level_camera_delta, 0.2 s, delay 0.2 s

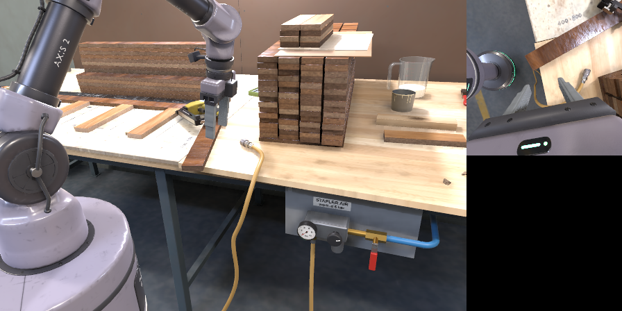R -65 354 917, -12 98 13, 39 -7 92, 67. Camera 1259, -3 43 90, 100 6 0

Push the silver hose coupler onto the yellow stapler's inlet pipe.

R541505539504533506487
